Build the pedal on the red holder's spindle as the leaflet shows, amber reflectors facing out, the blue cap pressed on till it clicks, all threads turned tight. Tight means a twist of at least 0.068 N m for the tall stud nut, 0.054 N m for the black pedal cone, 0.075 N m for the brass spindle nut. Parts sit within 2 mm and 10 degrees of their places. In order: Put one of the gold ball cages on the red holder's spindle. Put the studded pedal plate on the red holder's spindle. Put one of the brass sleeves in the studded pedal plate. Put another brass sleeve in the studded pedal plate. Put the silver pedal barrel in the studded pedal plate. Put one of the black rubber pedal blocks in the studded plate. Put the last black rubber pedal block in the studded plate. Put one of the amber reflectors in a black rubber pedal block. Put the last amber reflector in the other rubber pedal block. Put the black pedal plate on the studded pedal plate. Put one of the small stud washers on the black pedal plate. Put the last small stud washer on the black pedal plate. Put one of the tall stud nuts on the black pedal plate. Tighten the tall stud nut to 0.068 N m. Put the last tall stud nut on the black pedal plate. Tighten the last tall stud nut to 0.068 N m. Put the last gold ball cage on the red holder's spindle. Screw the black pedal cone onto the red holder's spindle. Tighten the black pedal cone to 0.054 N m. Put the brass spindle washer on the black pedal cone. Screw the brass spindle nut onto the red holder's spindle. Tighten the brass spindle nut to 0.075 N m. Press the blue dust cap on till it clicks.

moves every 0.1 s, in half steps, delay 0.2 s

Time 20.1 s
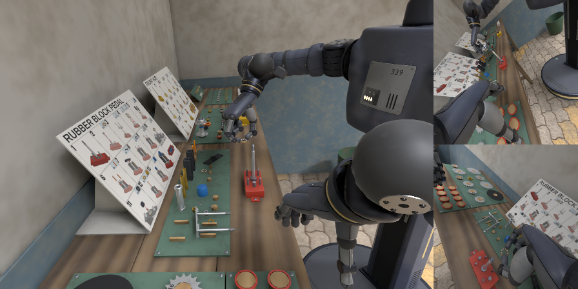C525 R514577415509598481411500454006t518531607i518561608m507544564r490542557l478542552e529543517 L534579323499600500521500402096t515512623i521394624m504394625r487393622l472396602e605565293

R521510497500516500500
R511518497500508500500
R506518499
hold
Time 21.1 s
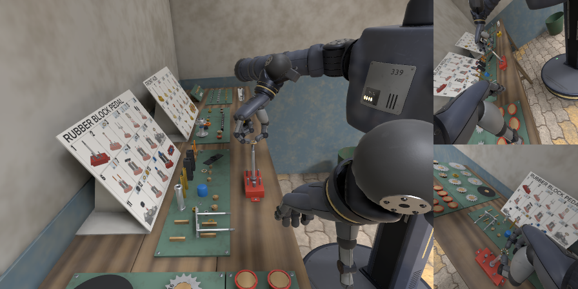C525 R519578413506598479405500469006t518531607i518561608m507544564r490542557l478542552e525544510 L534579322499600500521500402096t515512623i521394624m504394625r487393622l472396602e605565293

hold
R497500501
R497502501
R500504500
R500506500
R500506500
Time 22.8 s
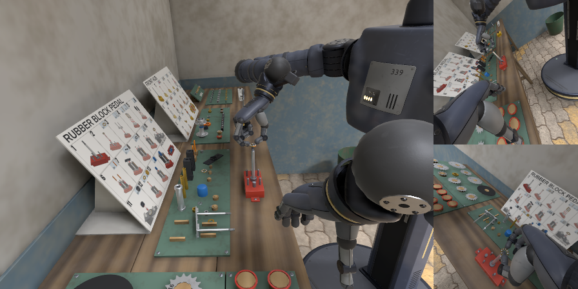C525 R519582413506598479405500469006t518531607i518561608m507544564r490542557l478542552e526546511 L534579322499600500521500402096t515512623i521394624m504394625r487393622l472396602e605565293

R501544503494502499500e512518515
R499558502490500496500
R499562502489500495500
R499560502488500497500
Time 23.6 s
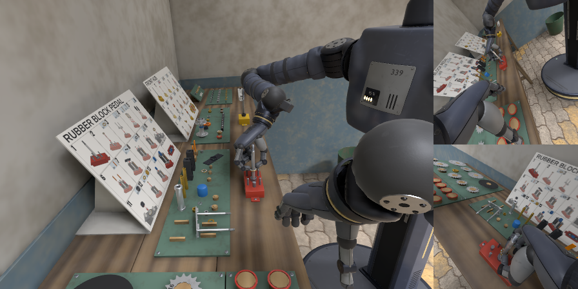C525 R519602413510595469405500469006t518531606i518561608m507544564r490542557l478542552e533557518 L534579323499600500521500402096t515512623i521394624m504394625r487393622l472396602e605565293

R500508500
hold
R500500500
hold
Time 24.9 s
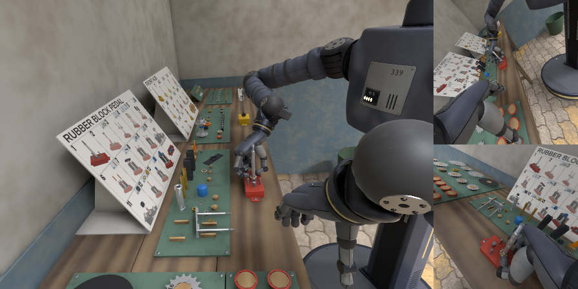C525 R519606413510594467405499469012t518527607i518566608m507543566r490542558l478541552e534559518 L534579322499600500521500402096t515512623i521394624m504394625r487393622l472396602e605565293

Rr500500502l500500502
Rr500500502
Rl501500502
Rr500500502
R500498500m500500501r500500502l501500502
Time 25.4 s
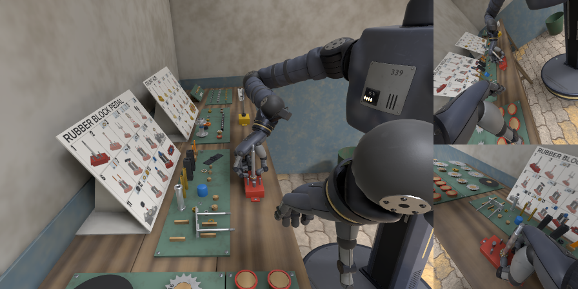C525 R519606413510594467405499469013t518527607i517567608m507543573r490541563l478539556e534559518 L534579322499600500521500402096t515512623i521394624m504394625r487393622l472396602e605565293

R500486500r500500502
R500470500l500500502
R500444500r500499501e488468500
R500422500
R500410500
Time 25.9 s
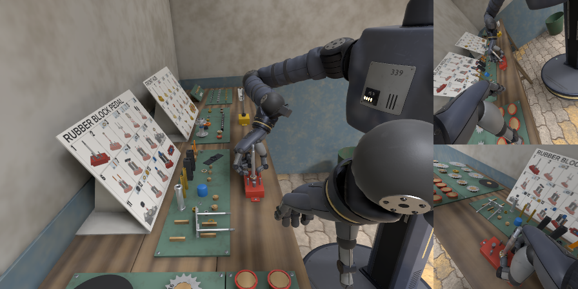C525 R519601413510594467405500469013t518527607i517567608m507543574r490541565l479539559e533555518 L534579323499600500521500402096t515512623i521394624m504394625r487393622l472396602e605566293

R500410500t500504500i501496500
R499422497502498501500t500505498i501495498m500500499l500500499
R498442492503494502500t500503500i501497500m499500500l501500500
R493472481505488508500t500504498i500496498m500500499l501500499
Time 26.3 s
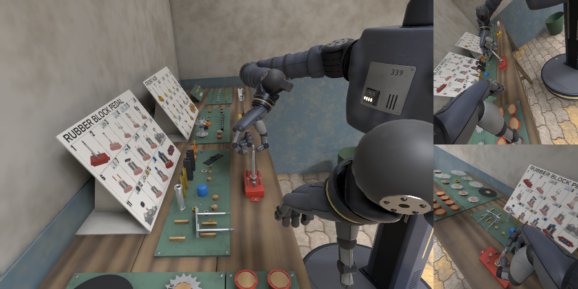C525 R519584413510594467405499470012t518528607i517566608m507543574r490540566l478539560e530548517 L534579322499600500521500402096t515512623i521394624m504394625r487393622l472396602e605566293

R486498473507482511500t501509496i502491496m500500497r500500497l501501498e484490476
R483510466509476515500t500499500i500499500m500501500r501500500l500500501
R482512461510472518500t499497502i499503502m500500501r500500501l500500501
R482512458512472519500t499495503
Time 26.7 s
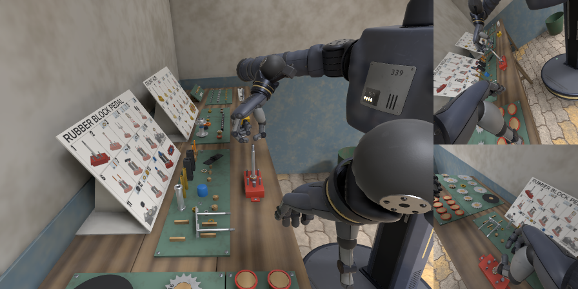C525 R517577409507596472409495459000t518536604i519557605m506543572r490540564l479540558e526544512 L534579323499600500521500402096t515512623i521394624m504394625r487393622l472396602e605565293

R482512461512472519500m500500501
R482512461512472519500
R482512461512472519500
R482512461512472519500
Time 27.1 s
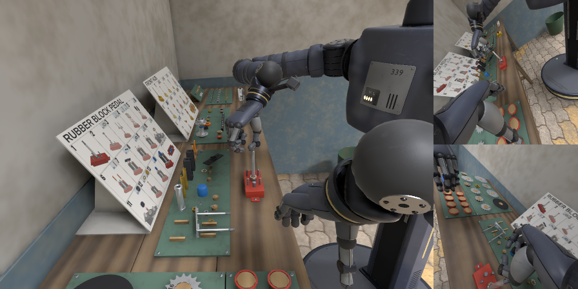C525 R513580401499598481419488442006t517532607i518562608m506543574r490540566l479539560e523544505 L534579322499600500521500402096t515512623i521394624m504394625r487393622l472396602e605565293

R484512462512472519500
R485512460510472518500
R483512459510472518500
R482512461512472519500
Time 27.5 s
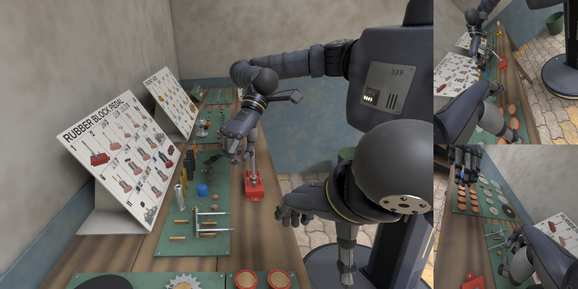C525 R508583392487599490438484423007t517531607i518562608m506544574r490540566l479539560e519544495 L534579322499600500521500402096t515512623i521394624m504394625r487393622l472396602e605565293

R484514462512472519500e490488463
R486516463509472520500e492490467
R485520464509472520500
R485524467512472519500
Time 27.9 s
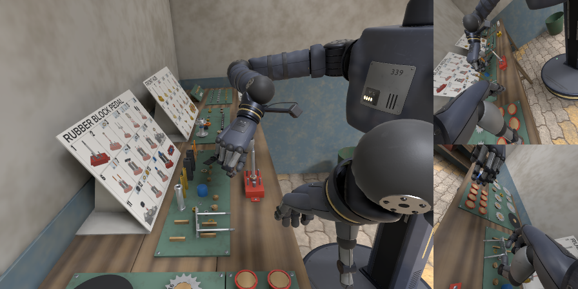C525 R505586384477597494456484412007t517531607i518562608m506544574r490540566l479539560e517543489 L534579322499600500521500402096t515512623i521394624m504394625r487393622l472396602e605565293

R487526468512474519500
R487526468510472518500
R487528471510472518500
R487528471512472519500
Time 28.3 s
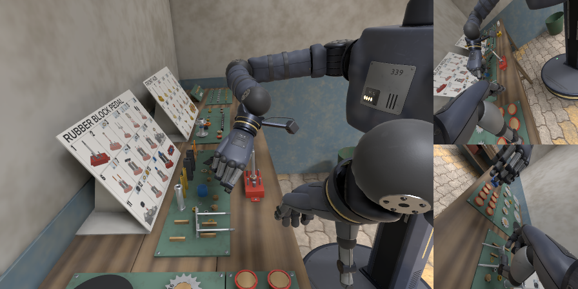C525 R500591376462593496480488403007t517531607i518562608m506544574r490540566l479539560e516542480 L534579322499600500521500402096t515512623i521394624m504394625r487393622l472396602e605565293

R487530471512472519500
R488528474509476515500
R490526478509480513500
R495524485505486510500
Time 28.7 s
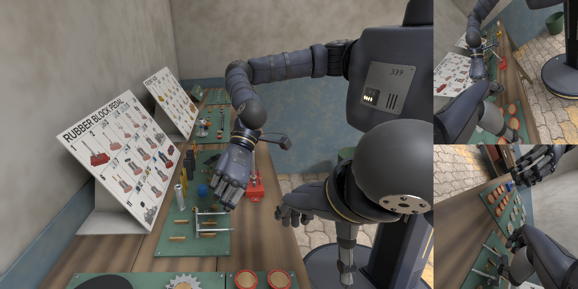C525 R497597370452588495500495400007t517531607i518562608m506544574r490540566l479539560e515542475 L534579323499600500521500402096t515512623i521394624m504394625r487393622l472396602e605565293

R499522494501492506500
R500516500
hold
hold
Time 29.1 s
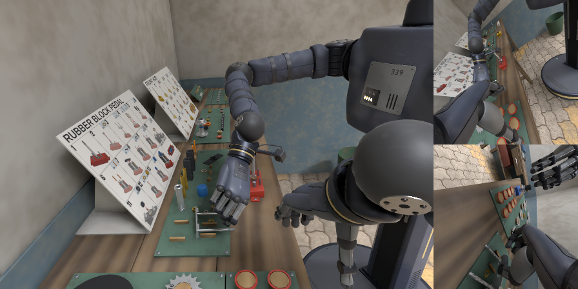C525 R496603367446584494511500401007t517531607i518562608m506544574r490540566l479539560e516544471 L534579322499600500521500402096t515512623i521394624m504394625r487393622l472396602e605565293

hold
hold
R500508500
R501518498
R501528498e501510494
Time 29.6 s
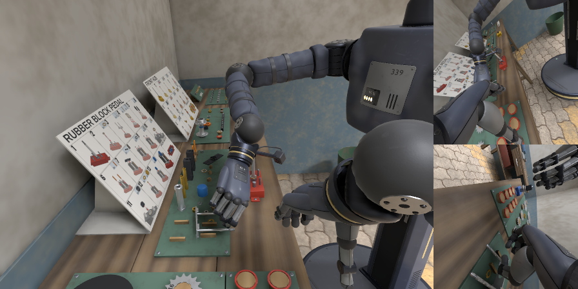C525 R496603367446584493511499401007t517531607i518562608m506544574r490540566l479539560e516544471 L534579322499600500521500402096t515512623i521394624m504394625r487393622l472396602e605565293

R500530500
R500530500
R500530500
R500522500
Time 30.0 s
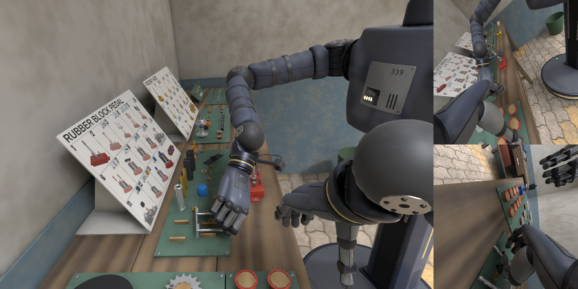C525 R496610366446584493511499401007t517531607i518562608m506544574r490540566l479539560e516547470 L534579322499600500521500402096t515512623i521394624m504394625r487393622l472396602e605565293

R500514500
hold
R502506501
Rt501504500i501496500
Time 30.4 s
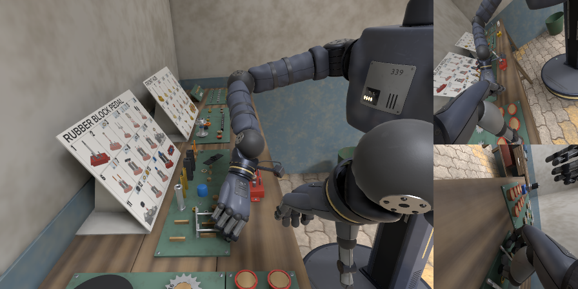C525 R496613366446584493511499401006t517532606i518562607m506544574r490540566l479539560e517549470 L534579323499600500521500402096t515512623i521394624m504394625r487393622l472396602e605565293

Rt501505500
Ri501496500
Ri500496500
Ri500496501
Rt500501500i500496501
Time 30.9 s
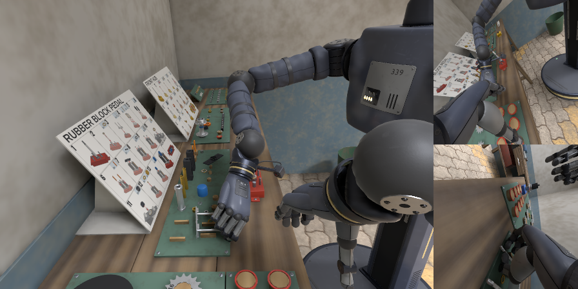C525 R496613366446584493511499401001t517536606i519559607m506544574r490540566l479539560e517550470 L534579322499600500521500402096t515512623i521394624m504394625r487393622l472396602e605565293

Rt500502500i500496501
Rt500503500i500496500
Ri500495500
Rt500499499i500499499
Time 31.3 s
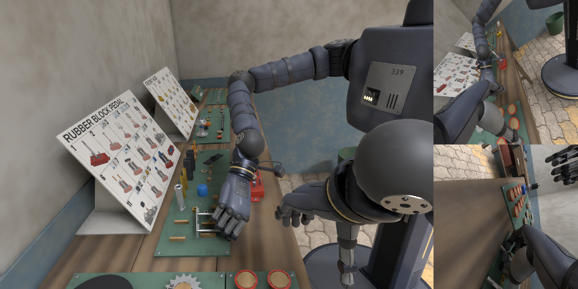C525 R496612366446584493511499401000t517537606i519555608m506544574r490540566l479539560e517550470 L534579322499600500521500402096t515512623i521394624m504394625r487393622l472396602e605565293

Rt501502498i501497498m500500498r500500498l500500498
Rt501503497i501496497m500500497r500500497
Rt501504498i501496499m500500497l501500497
Rm500500497r500500497
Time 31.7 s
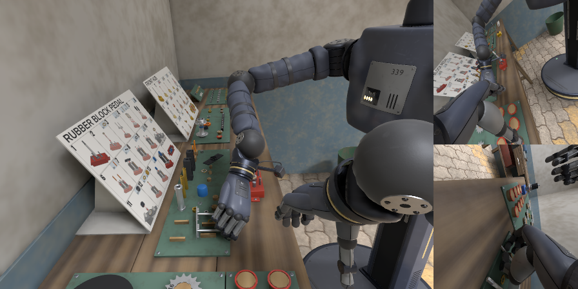C525 R496613366446584493511499401000t517537606i519554607m506544573r490540565l479539559e517550470 L534579322499600500521500402096t515512623i521394624m504394625r487393622l472396602e605565293

Rm500500497r500500497l501501497
Rm500500497
Rm500500497r500500497l500500498
Rm500500497r500501497l500500498
R500502504502500497500
R498496503503500495500m500500497r500501498l500501498
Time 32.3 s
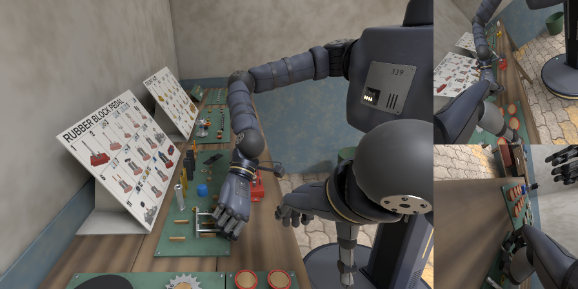C525 R496613366446584493511499401000t518537606i519554607m506544567r490540560l479540554e517550470 L534579322499600500521500402096t515512623i521394624m504394625r487393622l472396602e605565293

R494488501502500489500
R493474500502500485500t500503499i500497499m500501498r500501499
R488464500503500480500t500502499i500498499m500501500
R482462498502500478500m500500502r500501501l500500501
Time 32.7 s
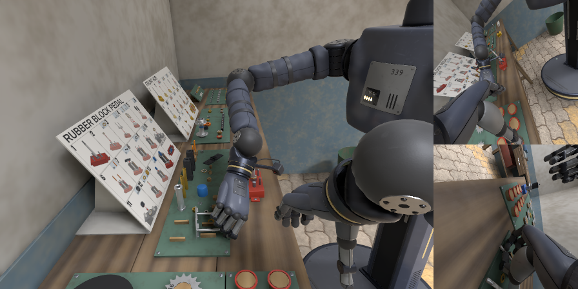C525 R495611366452587494511500401000t518537606i519554608m507544564r490541558l478541552e516545470 L534579322499600500521500402096t515512623i521394624m504394625r487393622l472396602e605565293

R476464497503500476500m500500503r500500502l500500502
R470468495503500476500t500501500i500498500
R474476496501500479500t500502499i500498499m500500501
R487488499t500503499i500497499r500501500l501500500
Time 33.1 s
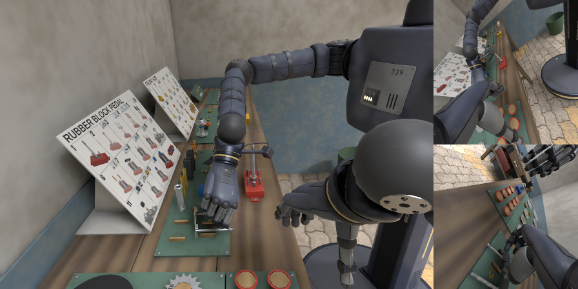C525 R491603366466594496511500401000t518539605i519552607m507544566r490542559l478541553e515539467 L534579323499600500521500402096t515512623i521394624m504394625r487393622l472396602e605565293

Rt500504499m500500499r499501499l500500499
Ri501497499m500500498r499501498l500501498
R500500500t500503499
R500500500t500497501i499503500m500500501r500499501l501499501
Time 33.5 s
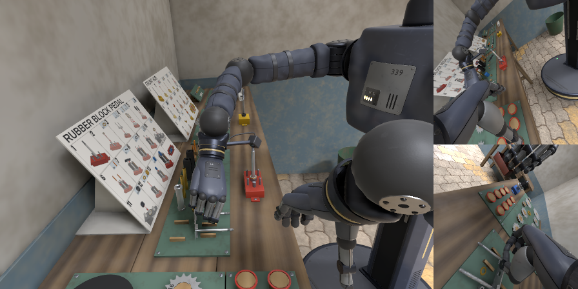C525 R489601366473596496511499401000t518540605i519551607m507544566r490542559l479541554e515539467 L534579322499600500521500402096t515512623i521394624m504394625r487393622l472396602e605565293

Rt500491501i499511500m500500506r500498506l501497504
Rt500488501i498516500m500501507r500499504l500499504
Rt500489502m500500504r500500503l500499502
Rm500499504r500500502l500500502
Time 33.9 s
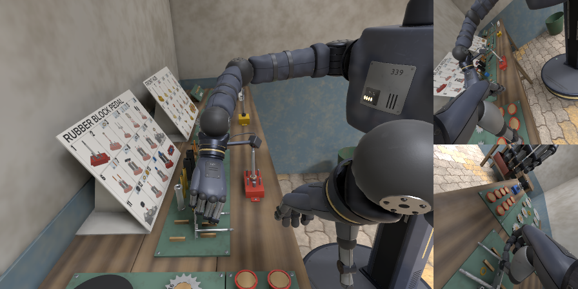C525 R489601366473596496511499401000t517537606i519555607m507544567r490541560l479540554e515539467 L534579322499600500521500402096t515512623i521394624m504394625r487393622l472396602e605565293

Rt500497500
Rr500500502
Rr500500502l501500502
hold
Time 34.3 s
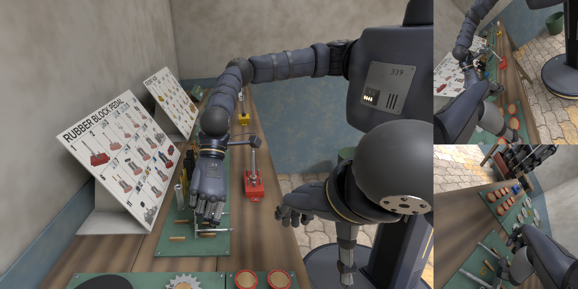C525 R489601366473596496511499401014t517527607i518568607m507543573r490541564l478539557e515539467 L534579322499600500521500402096t515512623i521394624m504394625r487393622l472396602e605565293

hold
R500488500r500500501
R500476500
R500464500500500496500
R500458500500500493500
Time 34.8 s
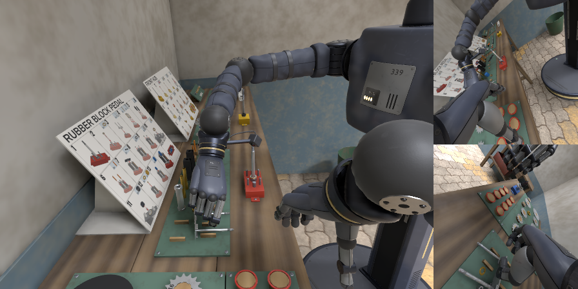C525 R489599366473596496511499401014t517526607i518568607m507543574r490541566l479539559e515539467 L534579322499600500521500402096t515512623i521394624m504394625r487393622l472396602e605565293

R497456501501500487500
R497460501503500483500
R498470499502500485500
R498480499502500489500
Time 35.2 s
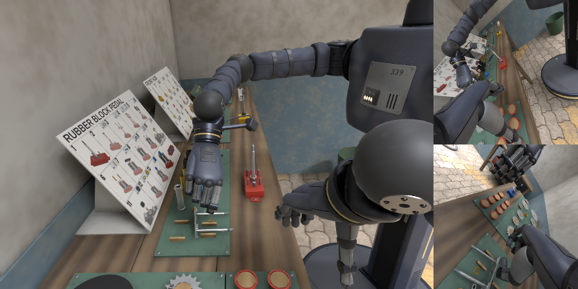C525 R489591366480598497511499401014t517526607i518568607m507543574r490541566l479539559e515536467 L534579322499600500521500402096t515512623i521394624m504394625r487393622l472396602e605565293

R500490500
hold
hold
hold
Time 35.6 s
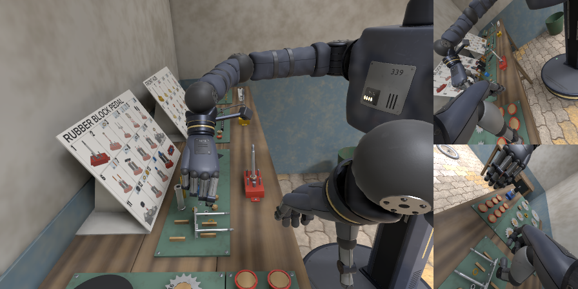C525 R489587366487599498511500401014t517526607i518568607m507543574r490541566l479539559e515535465 L534579322499600500521500402096t515512623i521394624m504394625r487393622l472396602e605565293

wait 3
R500486500
R500468500e500480500 Le500500500
R500444500e500468500
R502430501e502462501
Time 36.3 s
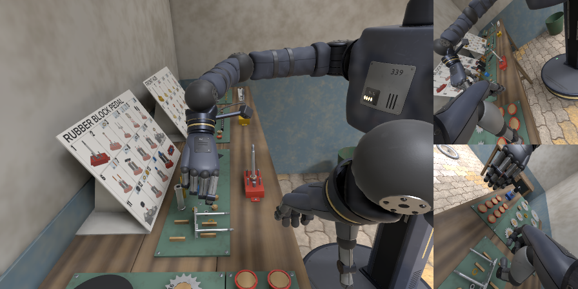C525 R489584365486599498511500401014t517526607i518568607m507543574r490541566l479539559e515533465 L534579322499600500521500402096t515512623i521394624m504394625r487393622l472396602e605565293

R500438500e503466499
R499460502
R500480500
R500494500
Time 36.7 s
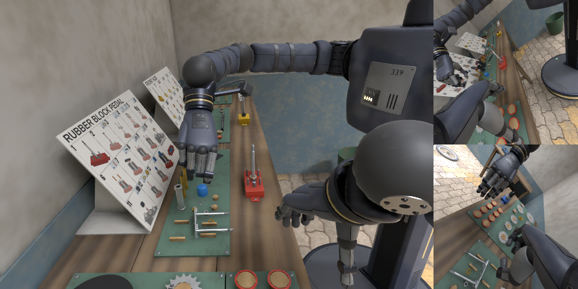C525 R489572366486599498511500401014t517526607i518568607m507543574r490541566l479539559e516527465 L534579322499600500521500402096t515512623i521394624m504394625r487393622l472396602e605566293

hold
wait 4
R504510500t500505500i500495501
R509526501
R512550503499500502500t500503500i500498500
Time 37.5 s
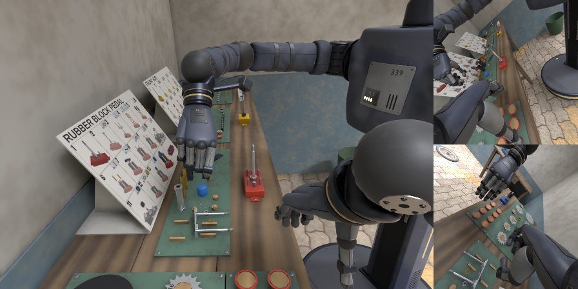C525 R489571366486599498511500401014t517526607i518568607m507543574r490541566l479539559e516526465 L534579322499600500521500402096t515512623i521394624m504394625r487393622l472396602e605566293

R517568503500500504500t500504498i500496498r500500499
R521584504500500504500t500499500i500499500r500499500
R523588505500500504500t500500499i501495499e499530506
R521584504500500504500t501506497i502492496m500500497r500500497l500500498
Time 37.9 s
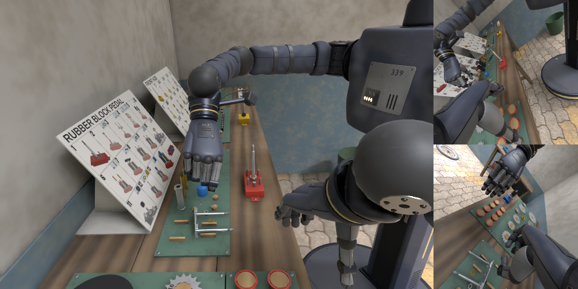C525 R492583366484599498511500401006t517532606i518563607m507543574r490541566l479539559e515533467 L534579322499600500521500402096t515512623i521394624m504394625r487393622l472396602e605566293

R520572503t500500501i500501500m500500501r500500501l500500501
R512554503t500499501r500500501l500500501
R504532500
R502514501
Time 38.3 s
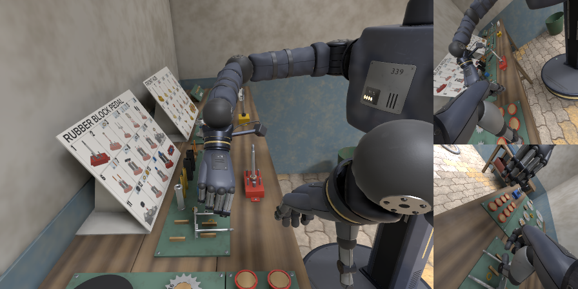C525 R496600367482598498511500401002t518534605i519559606m507543573r490540565l479539559e515539468 L534579322499600500521500402096t515512623i521394624m504394625r487393622l472396602e605565293

R500504500501500503500
R500500500
R500498500500500500500
hold
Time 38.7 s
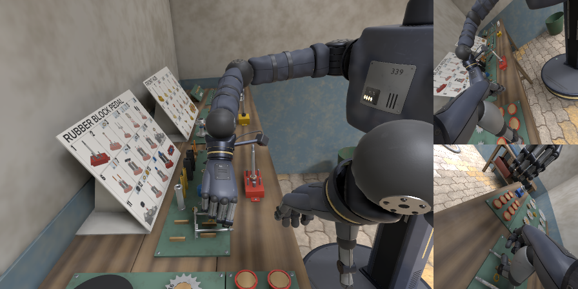C525 R496603367481598498511500401007t518531606i518563608m507543575r490540566l479539560e515540468 L534579322499600500521500402096t515512623i521394624m504394625r487393622l472396602e605565293

R500500500
hold
hold
R500508500
R500518500
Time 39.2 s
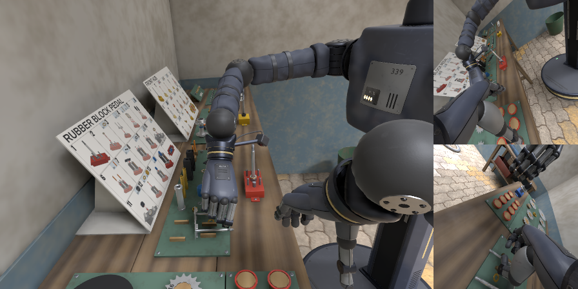C525 R496603367481598498511500401007t518531606i518563608m507543575r490540566l479539560e515540468 L534579322499600500521500402096t515512623i521394624m504394625r487393622l472396602e605565293

R500526500498500499500
R500530500
R499530502e501508498
R502526501e500506496
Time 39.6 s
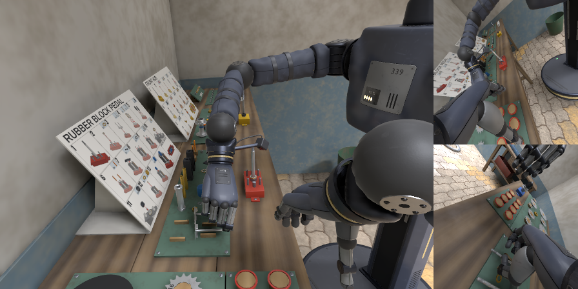C525 R496607366482598498511500401007t518531606i518563608m507543575r490540566l479539560e516542467 L534579322499600500521500402096t515512623i521394624m504394625r487393622l472396602e605565293

R502520501
R500514500
hold
hold
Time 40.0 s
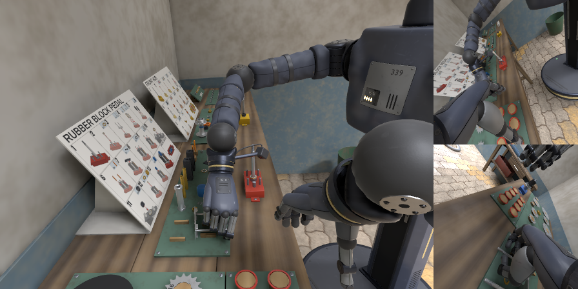C525 R496612367482598497511499401007t518531606i518563608m507543575r490540566l479539560e516545467 L534579322499600500521500402096t515512623i521394624m504394625r487393622l472396602e605565293

Rt500504500i500496500
Rt500505500
Ri500495500
Ri501495500
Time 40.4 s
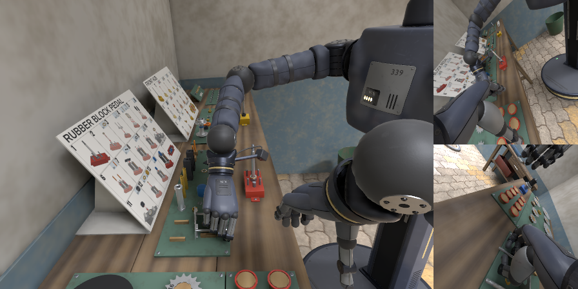C525 R496613367482598497511499401004t518533606i518561608m507543575r490540566l479539560e516545467 L534579322499600500521500402096t515512623i521394624m504394625r487393622l472396602e605565293

hold
Rt500501500i501495500
Rt500502500i500496500
Ri500498500
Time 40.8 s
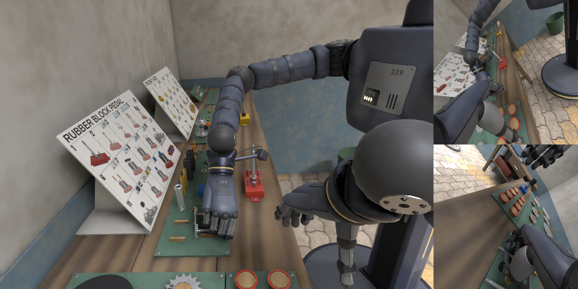C525 R496613367482598497511499401000t518536606i519555608m507543575r490540566l479539560e516545467 L534579322499600500521500402096t515512623i521394624m504394625r487393622l472396602e605565293

Rt500499499m500500499
Rt501502498i501497498m500500497r500501498l500500498
Rt501503497r500500497l501500497
Rt501505498i501496498m500500497
Rm500500497r500500497l501501497
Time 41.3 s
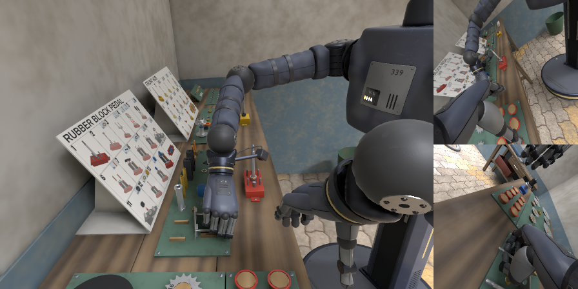C525 R496613367482598497511499401000t518536606i519553607m507543573r490540565l479539559e516545467 L534579322499600500521500402096t515512623i521394624m504394625r487393622l472396602e605565293

Rt500503500i500497499m500500497r500500497
Rm500500497l500500498
R500500500501500498500t500502499m500500497r500500497l500500498
R500498500500500496500
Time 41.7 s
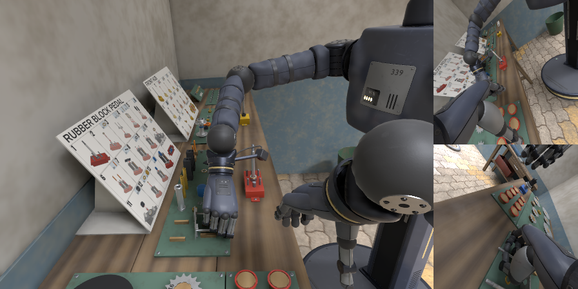C525 R496613367482598497511499401000t518538606i520553608m507543570r490540562l479540556e516545467 L534579322499600500521500402096t515512623i521394624m504394625r487393622l472396602e605565293

R500496500500500496500t500504499i501495498m500501498r500501498l500501498
R499490497501502491500
R499482494501506487500t500504498i501495497m500501497r500501498l500501498
R498476492501510479500
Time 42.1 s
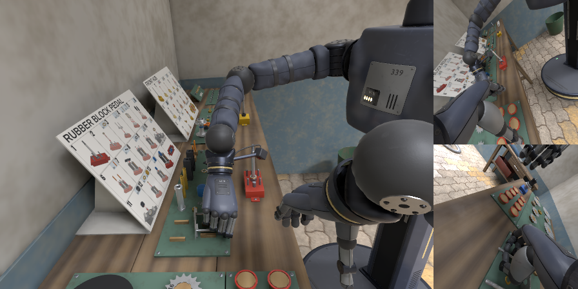C525 R496613367485599498511500401000t518537606i519553608m507544566r490541559l479540553e516546466 L534579322499600500521500402096t515512623i521394624m504394625r487393622l472396602e605565293

R497474489500514477500
R493472489501516475500t501505498m500500499r500501499l500501499
R487470490501514472500
R484474495500508474500
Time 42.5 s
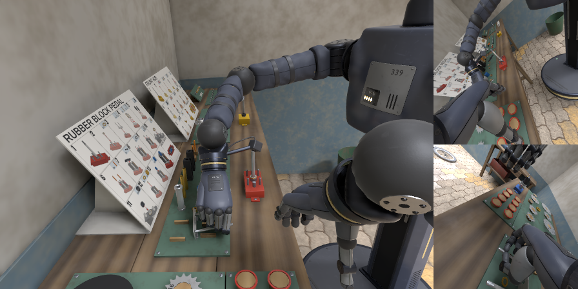C525 R497608365501600499502499400000t517537606i519553608m507545564r490541557l478541552e516546463 L534579322499600500521500402096t515512623i521394624m504394625r487393622l472396602e605565293

R485478498500502477500i501495497r499501499
R486482500500500481500
R487486501500500486500
R483486501499500490500
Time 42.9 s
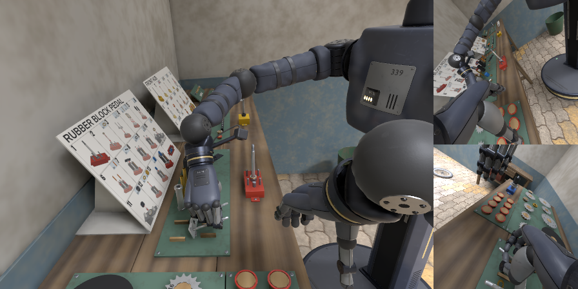C525 R494602364520598499497500400000t518537606i519553608m507545563r490542556l478542551e517547458 L534579322499600500521500402096t515512623i521394624m504394625r487393622l472396602e605565293

R478484501
R474484500
R471486501
R476488501
